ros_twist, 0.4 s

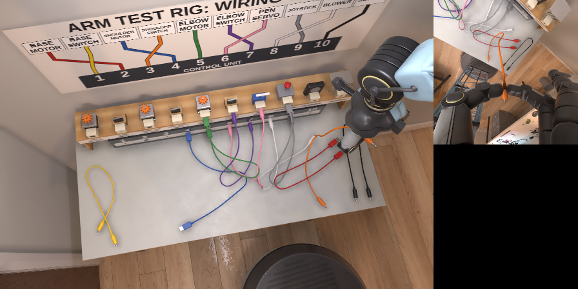R 526 -70 366, -13 -18 -98, 43 -90 11, 4, tips 0 -17 157, 30 94 176, 0 11 161, -30 95 176. Base. Camera 362 338 1157, 28 -8 -96, -27 -96 0

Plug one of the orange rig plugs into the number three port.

twist: {linear: {x: 0.040, y: 0.031, z: 0.194}, angular: {x: 0.01, y: -0.01, z: 0.19}}
gripper: {position: 0.000}
thumb: {thumb_x: 0.000, thumb_y: 0.000, thumb_z: 0.000}
index: {index_x: 0.000, index_y: 0.000, index_z: 0.000}
middle: {middle_x: 0.000, middle_y: 0.000, middle_z: 0.000}
ring: {ring_x: 0.000, ring_y: 0.000, ring_z: 0.000}
cmd_vel: {linear: {x: 0.000, y: 0.000}, angular: {z: 0.000}}
